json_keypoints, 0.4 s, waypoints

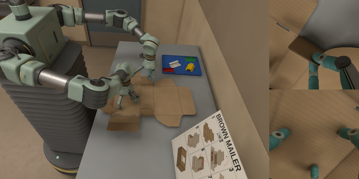R 463 -33 17, -1 0 -100, -100 -6 1, 100, tips 0 -58 146, 50 29 147, -50 30 147. L 590 131 74, 0 0 -100, 37 93 0, 68, tips 0 5 145, 96 -56 128, -8 -6 147. Base. Camera 582 -693 802, -7 70 -72, 99 10 0
{"right": {"points": [464.4, -33.2, 137.5, 523.1, -29.6, 16.8, 403.1, -37.0, 18.1], "thumb": [0.0, -57.8, 146.4], "index": [50.3, 29.0, 147.1], "middle": [-50.0, 30.2, 147.0]}, "left": {"points": [590.0, 131.1, 194.3, 606.1, 171.9, 74.3, 573.6, 89.8, 74.4], "thumb": [0.0, 5.5, 144.9], "index": [96.1, -55.6, 128.0], "middle": [-7.8, -6.1, 147.3]}, "base": [0.0, 0.0, 0.000]}

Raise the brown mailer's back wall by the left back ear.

{"right": {"points": [461.8, -35.9, 127.0, 522.1, -31.4, 7.2, 402.1, -39.6, 6.9], "thumb": [0.0, -58.6, 145.7], "index": [50.3, 25.9, 147.1], "middle": [-50.1, 32.4, 147.0]}, "left": {"points": [565.1, 127.5, 208.5, 572.2, 166.3, 87.6, 541.3, 87.8, 90.0], "thumb": [0.0, -3.6, 139.5], "index": [98.0, -56.9, 126.7], "middle": [4.4, 2.8, 140.0]}}
